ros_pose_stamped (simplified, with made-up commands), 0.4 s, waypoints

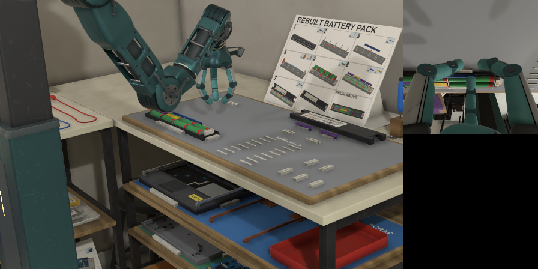R 503 127 93, -4 -2 -100, -50 -86 3, 29, tips 0 -23 152, 20 11 152, -20 11 152. Base. Camera -549 -1343 594, 53 79 -32, 81 -58 -6
pose: {position: {x: 0.5028, y: 0.1269, z: 0.0928}, orientation: {x: 0.966, y: -0.260, z: -0.015, w: 0.012}}
gripper: {position: 0.0289}
thumb: {thumb_x: 0.0000, thumb_y: -0.0228, thumb_z: 0.1521}
index: {index_x: 0.0196, index_y: 0.0113, index_z: 0.1524}
middle: {middle_x: -0.0197, middle_y: 0.0114, middle_z: 0.1521}
base: {forward: 0.0000, left: 0.0000, turn_left: 0.000}

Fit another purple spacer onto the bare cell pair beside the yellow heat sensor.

pose: {position: {x: 0.5897, y: 0.0079, z: 0.0925}, orientation: {x: 0.968, y: -0.252, z: -0.010, w: 0.007}}
gripper: {position: 0.0290}
thumb: {thumb_x: 0.0000, thumb_y: -0.0229, thumb_z: 0.1521}
index: {index_x: 0.0198, index_y: 0.0113, index_z: 0.1524}
middle: {middle_x: -0.0196, middle_y: 0.0118, middle_z: 0.1521}
